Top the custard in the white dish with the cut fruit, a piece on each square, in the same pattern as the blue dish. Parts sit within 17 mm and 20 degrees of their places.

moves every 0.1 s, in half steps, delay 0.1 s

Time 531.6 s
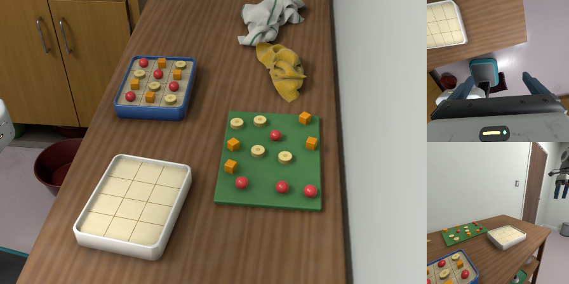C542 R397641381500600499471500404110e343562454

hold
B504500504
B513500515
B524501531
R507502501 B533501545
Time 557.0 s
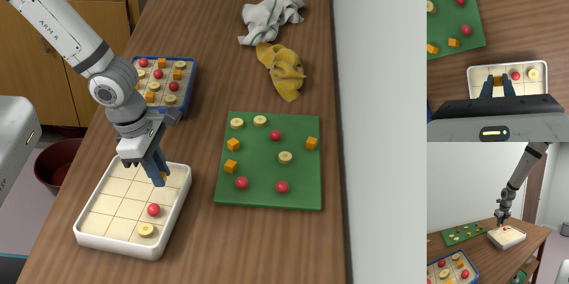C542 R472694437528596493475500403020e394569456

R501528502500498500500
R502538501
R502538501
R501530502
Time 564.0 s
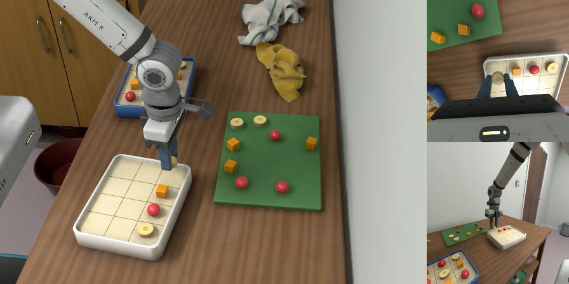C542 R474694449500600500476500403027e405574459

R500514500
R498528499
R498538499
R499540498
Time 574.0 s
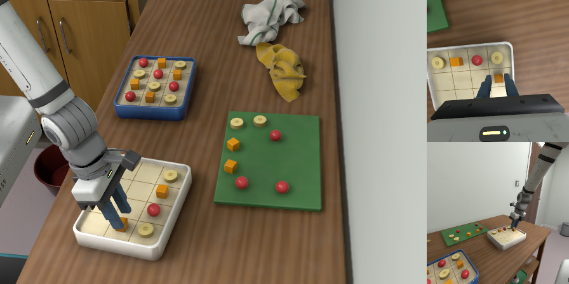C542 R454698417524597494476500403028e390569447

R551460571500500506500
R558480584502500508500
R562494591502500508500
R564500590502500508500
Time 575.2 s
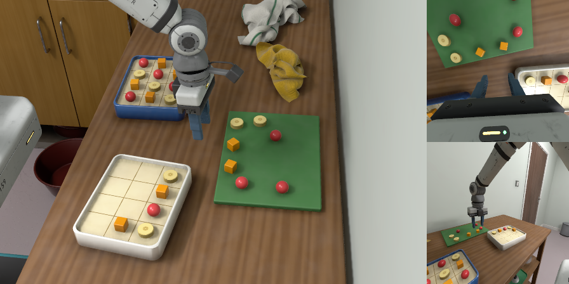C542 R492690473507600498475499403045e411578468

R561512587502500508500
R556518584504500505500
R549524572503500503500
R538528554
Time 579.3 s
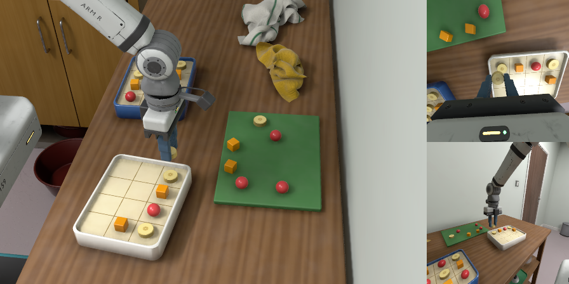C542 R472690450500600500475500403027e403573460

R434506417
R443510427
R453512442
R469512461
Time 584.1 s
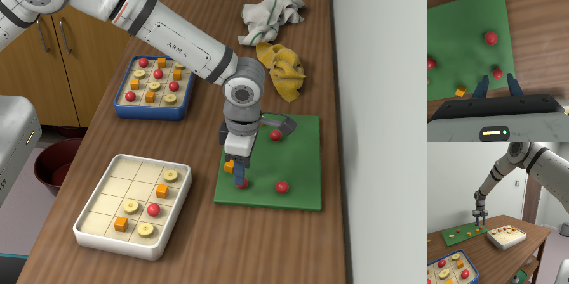C542 R511704448500600500475500403041e432597457

R498526501
R500514500500500500496
hold
R500500500499500498497
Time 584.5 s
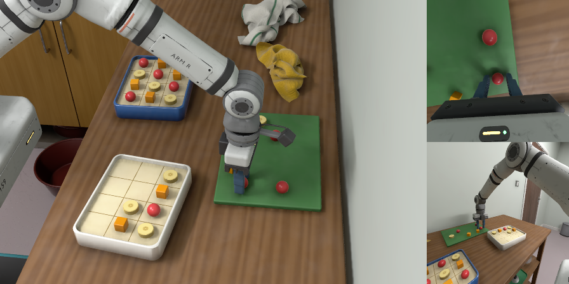C542 R511710448499600500475500403037e434600456

hold
R500498500500500500497
R500500500
R500500500500500500497
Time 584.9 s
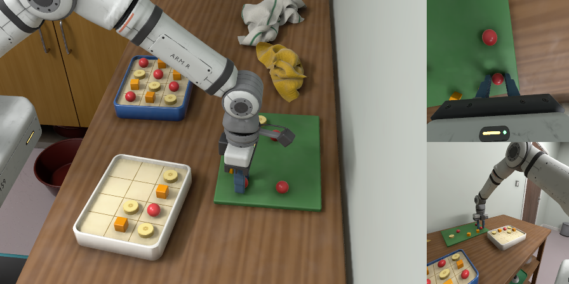C542 R511710448500600500475500403031e434600456

hold
R500498500500500500497
hold
hold
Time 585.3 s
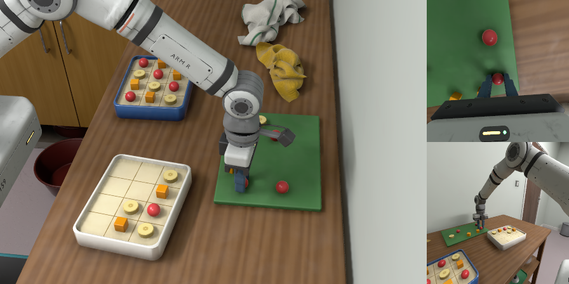C542 R511710448500600500475500403026e434600456

R500484500
R498462499
R487436497
R470422496
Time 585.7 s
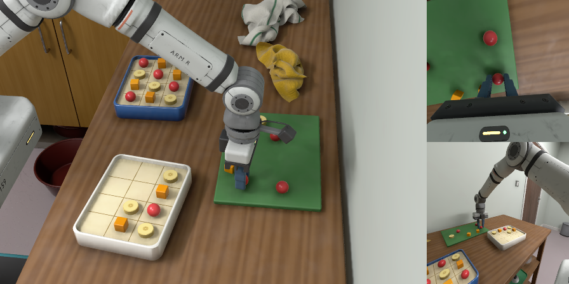C542 R511706448500600500475500403026e432598457

R444432493
R420452489
R407472486
R400486484
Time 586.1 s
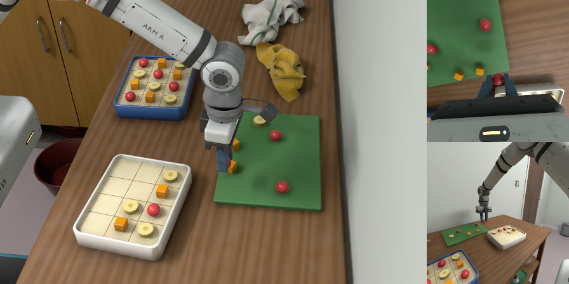C542 R500692447500600500475500403026e421586457

R398496484
R400500484
R405504485
R409508486
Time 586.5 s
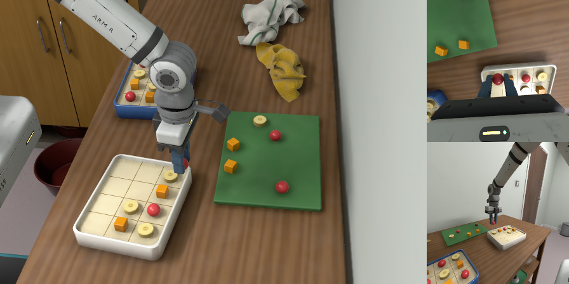C542 R479691443500600500475500403026e406575456

R425510490
R440512492
R461512494
R476510496
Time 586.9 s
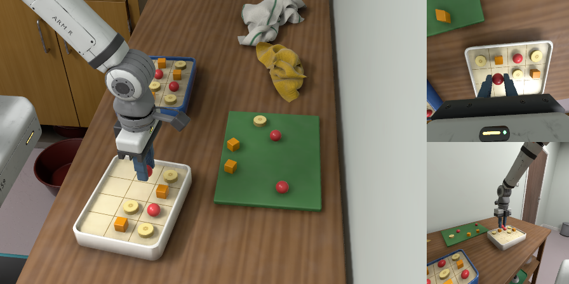C542 R462693440500600500475500403026e396570456

R489506499
hold
hold
R498514501
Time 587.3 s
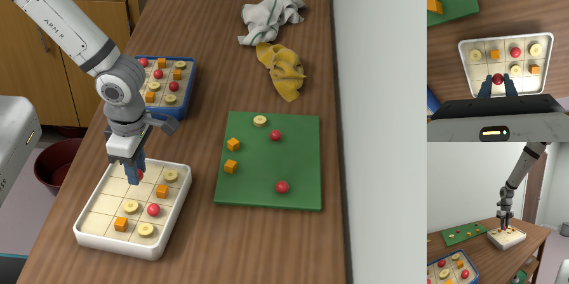C542 R459694440500600500475500403026e395570455

R496528501
R498538501
R499540502
R499532502
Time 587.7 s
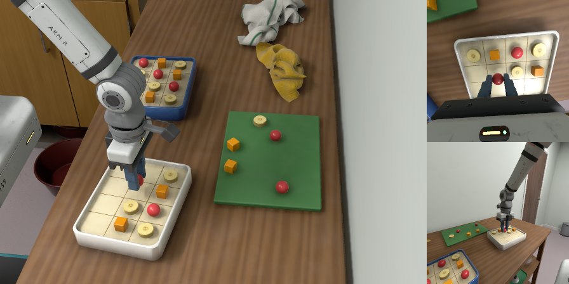C542 R458700440500600500475500403026e399571455

R500520500500500500508
R499508498
R500502500
hold
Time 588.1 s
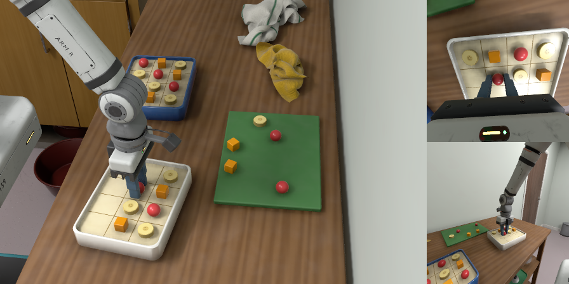C542 R458704440500600500475500403031e402573454

R500500500
hold
hold
hold
R500478500
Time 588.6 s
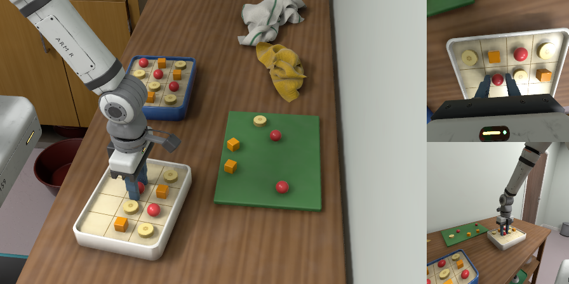C542 R458705440500600500475500403034e402573454

R505458503
R526442512500504500500
R554438523500508500500
R582454534500512500500
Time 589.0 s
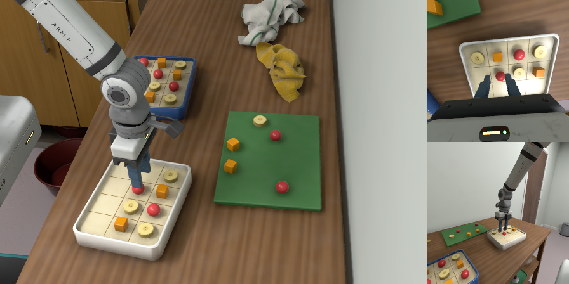C542 R462695442500600500473500404034e398571455

R596478540500514500500
R603496542500516500500
R603504544500516500500
R599510543500516500500
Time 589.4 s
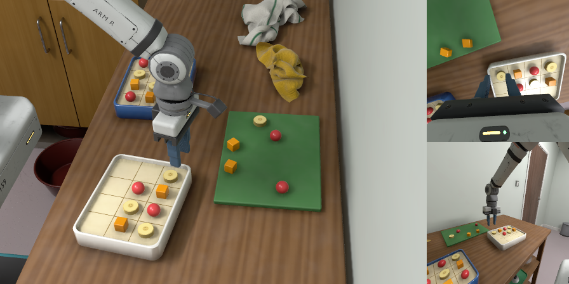C542 R483691450499600500463500407034e407575459

R594518541500514500500
R579526532499512498500
R561532525501508498500
R537528515501504498500
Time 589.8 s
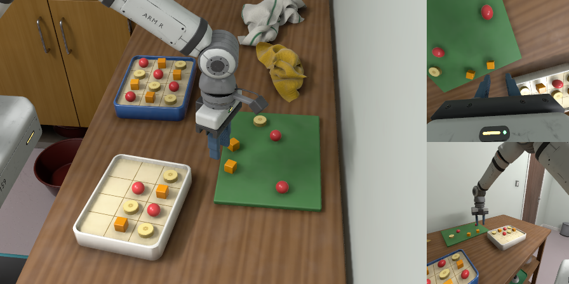C542 R501695459499600499454499411034e421586462

R519522507
R507512502
hold
hold
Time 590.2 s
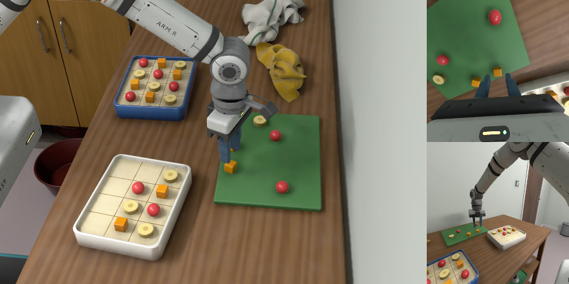C542 R505699460500600500453500412034e427591463

hold
R498514501
R500528500
R500540500500502500500
R500540500500502500497
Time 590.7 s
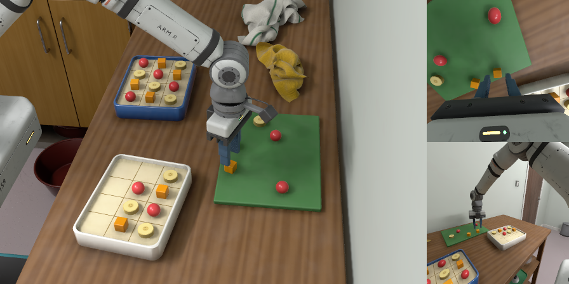C542 R505702460500600500453500412034e428592463

R500532500
R500520500
R500508500500500500497
hold
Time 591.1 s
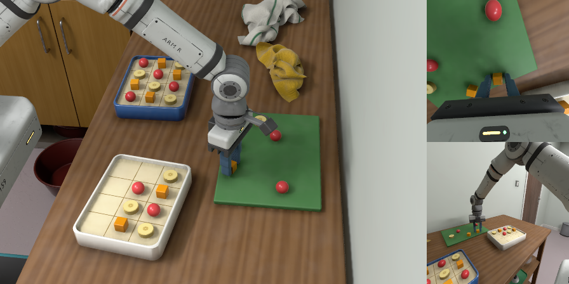C542 R505709460500600500453500412031e431595462

R500500500500500500497
hold
R498500501500500500497
hold
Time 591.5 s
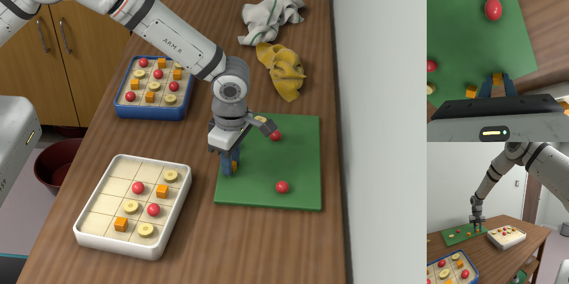C542 R505710460500600500453500412025e431596462

R500498500500500500497
hold
hold
R500482500
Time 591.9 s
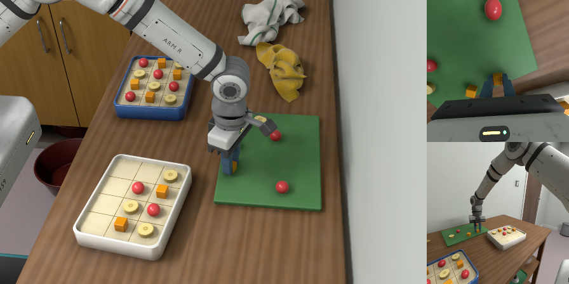C542 R505709460500600500453500412020e431595463

R498460501
R485434498500496500500
R467420494500492500500
R439430490500488500500
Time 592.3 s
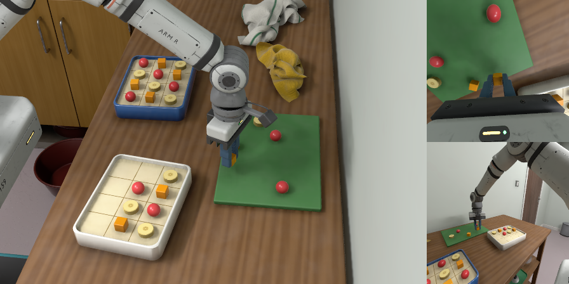C542 R504702460500600500453500411020e427591463

R415452484500486500500
R402476481500484500500
R398490482500484500500
R398500482501484502500
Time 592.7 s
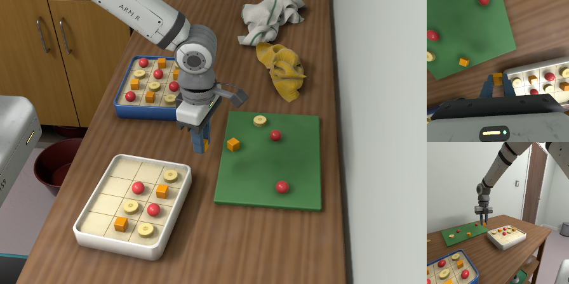C542 R488691457500600500463500407020e412578462

R404506483501484502500
R419510485500488500500
R435514489498492501500
R457514493
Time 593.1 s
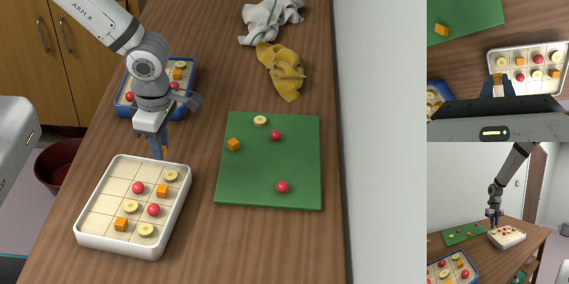C542 R468692453501600500473500404020e399571461

R476512496501498502500
R489506497
hold
R500500500
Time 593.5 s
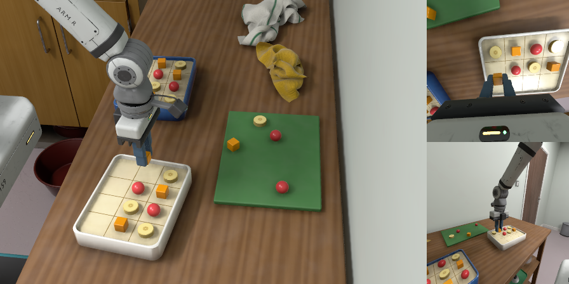C542 R461694452500600500475500403020e396570460

hold
R500502500
R502514501
R504526501
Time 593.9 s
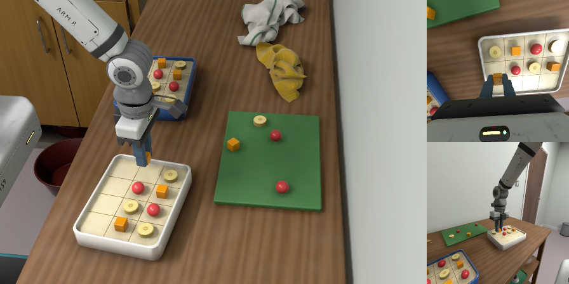C542 R461695452500600500475500403020e396570460

R506536500
R502540499
R502532499
R500520500500500500508
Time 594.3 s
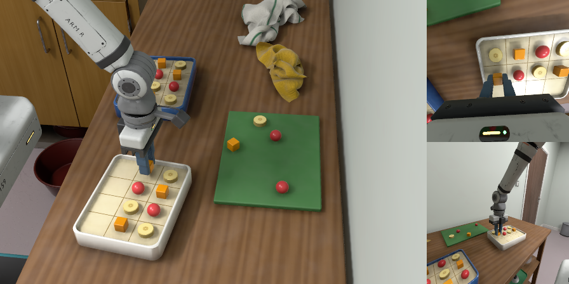C542 R462702452500600500475500403020e402573459

hold
hold
hold
R500500500
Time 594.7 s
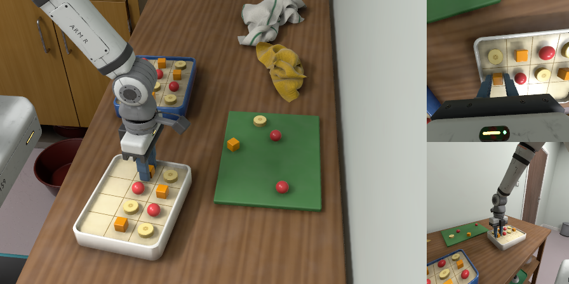C542 R462704452500600500475500403028e404574459

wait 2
R500482500
R504460501500500500513
R526444497
R554440493
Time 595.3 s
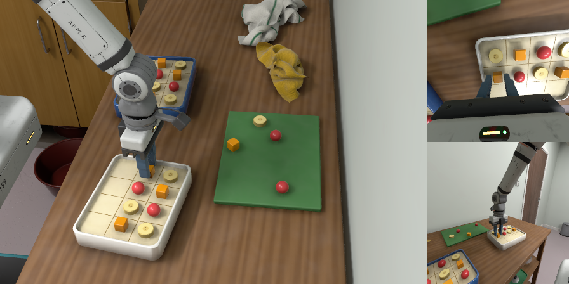C542 R462700452500600500475500403028e401572460

R582456490
R597478490
R605494490
R606498487
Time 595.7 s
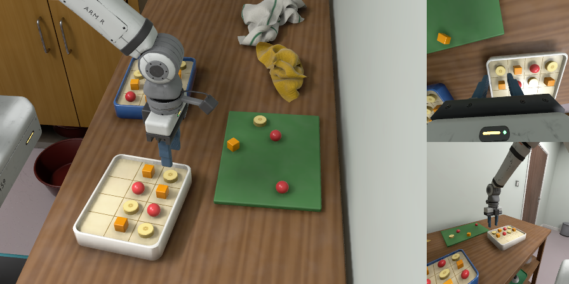C542 R478691450499600500475500403041e406575459

R605500488
R605502488
R607506489
R606508487
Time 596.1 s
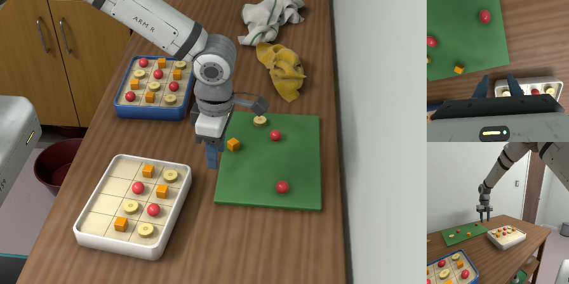C542 R501691448499600500475500403041e421586457

R601514489
R594518489
R578524491
R561528494
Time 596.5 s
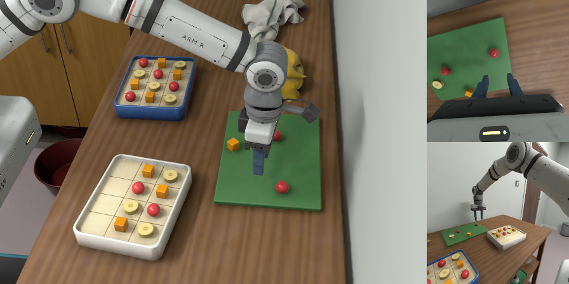C542 R523694446499600500475500403041e436603456

R538524496
R520518499
R508510498
hold
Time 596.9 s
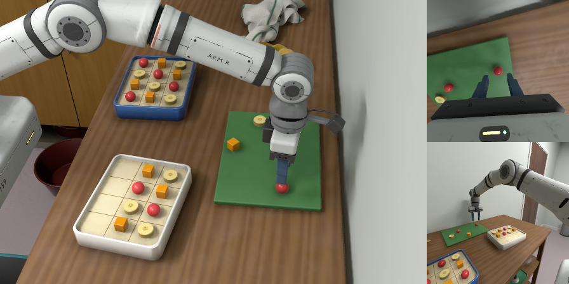C542 R532699445499600500475500403041e443615455

hold
hold
hold
R498514501
R498528501
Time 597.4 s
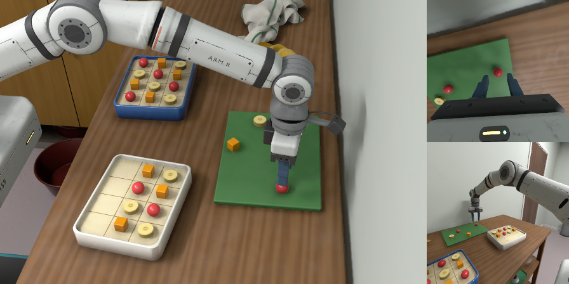C542 R532699445500600500475500403041e443615455

R498538501
R498540501500500500497
R498532501
R500520500
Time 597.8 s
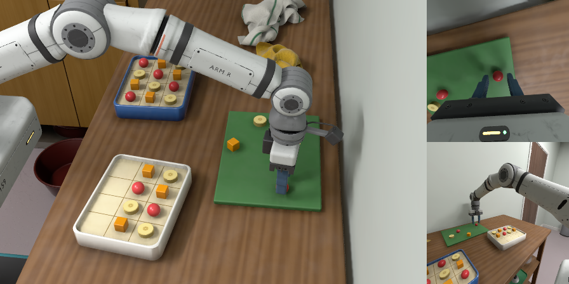C542 R532707445499600500475500403041e445618455

R500508500499500498497
hold
R500498500500500500497
hold
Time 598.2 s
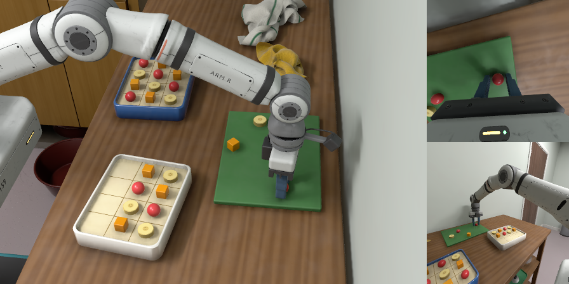C542 R532710445500600500475500403035e445619455

R500500500500500500497
hold
R498500501500500500497
hold
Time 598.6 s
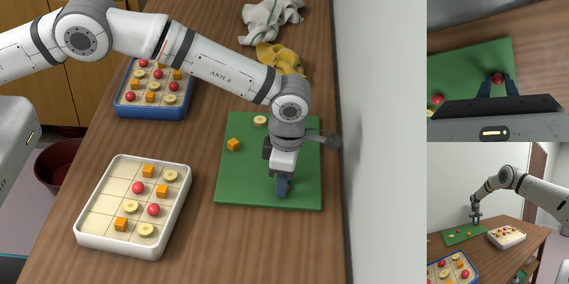C542 R532710445500600500475500403029e445619455

R500500500500500500497
R500496500
R500480500
R498458499
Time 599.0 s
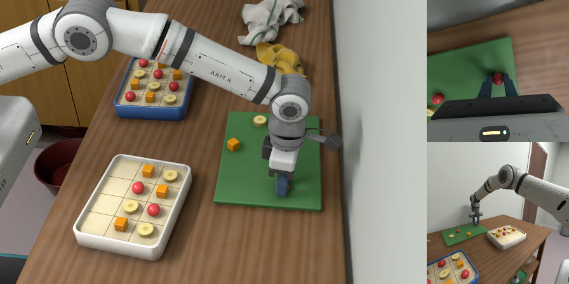C542 R532709445500600500475500403025e445619455

R482432495
R462420490
R435430483
R413454476
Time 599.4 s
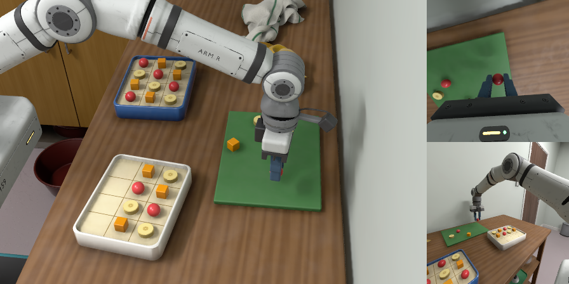C542 R526695443500600500475500403025e440609454

R399478472
R395490471
R395496473
R395498473
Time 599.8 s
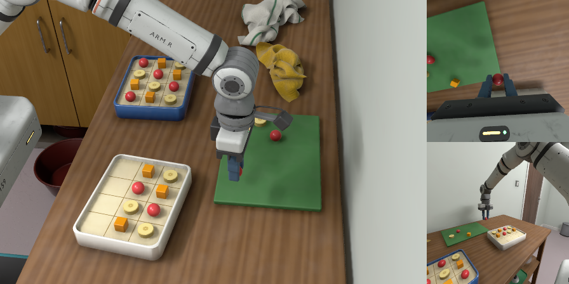C542 R505691437501600500475500403025e425591452

R395498473
R395498471
R395500471
R395500473
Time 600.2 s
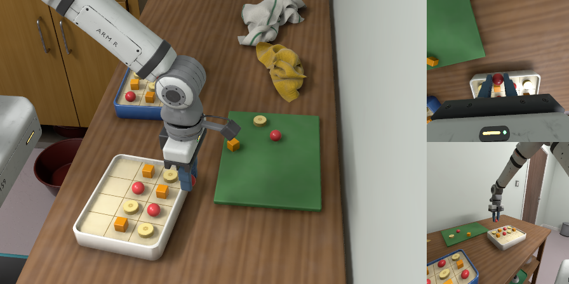C542 R482690431500600500475500403025e411579451

R395500473
R397500472
R399504472
R403506473
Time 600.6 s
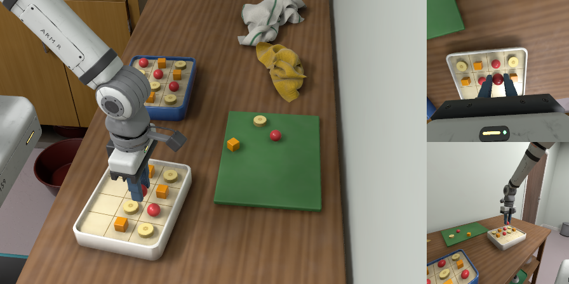C542 R460691425501600500475500403025e397571450

R417510477
R433512483
R456512489
R473510493
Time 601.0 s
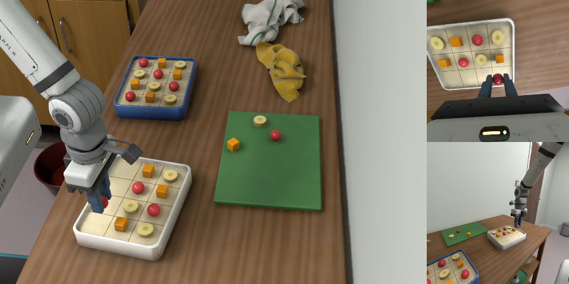C542 R443693420500600500475500403025e387567449

R487506497
R496502499
hold
hold
R500514500
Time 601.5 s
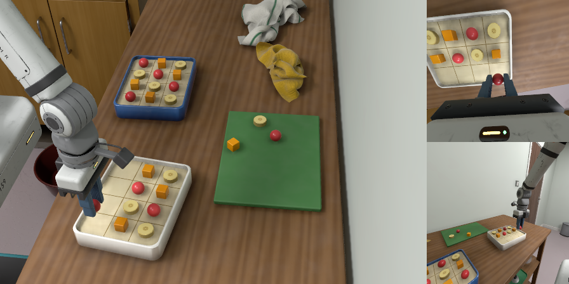C542 R441694419500600500475500403025e386567449

R499530498
R498540499
R498540501
R498530501
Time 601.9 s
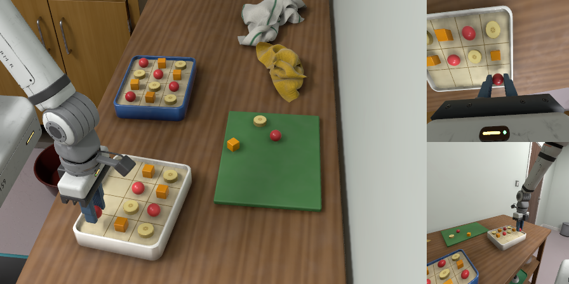C542 R441700419500600500475500403025e389569447

R500520500500500500509
hold
hold
hold
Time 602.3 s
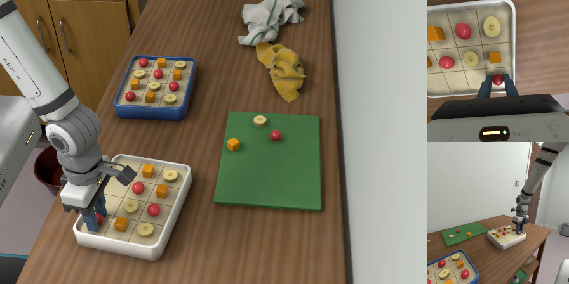C542 R441704419500600500475500403032e393570445

R500500500
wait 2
R500478500
R503456503
R522442521500504500500
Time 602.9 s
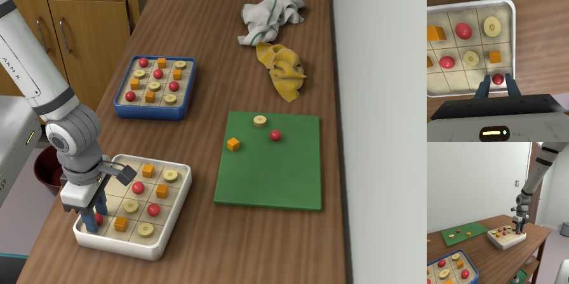C542 R441703419500600500475500403034e392570446

R547442541500510500500
R570458558500516500500
R581478567500520500500
R584492572500522500500
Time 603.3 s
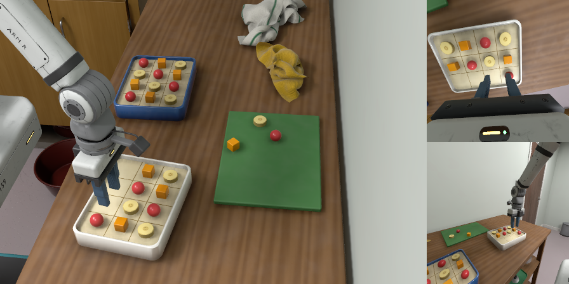C542 R450692427500600499469499405034e388567452

R585498574500524500500
R585500574502524499500
R584502572502524499500
R586502572499524498500
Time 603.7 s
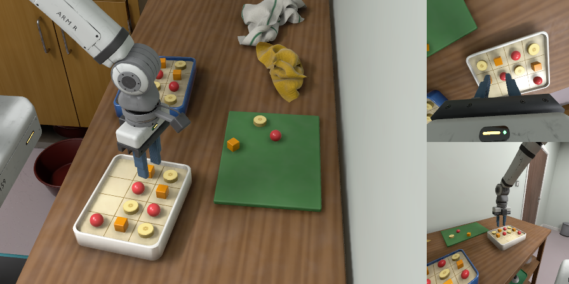C542 R468690443499600499453499412034e399571457

R585502574499524498500
R585504574502524499500
R584508572502524499500
R584512570500522500500
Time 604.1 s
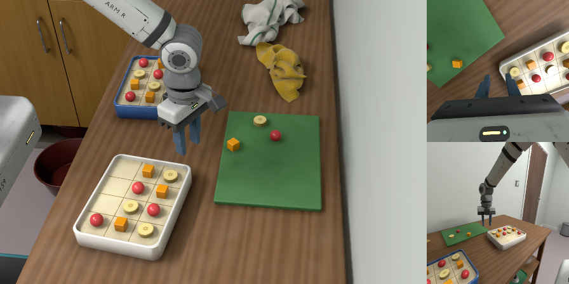C542 R486691459499600499438499422034e411578463

R579518568499520498500
R565524557501516498500
R550528545501510498500
R532526526500506500500
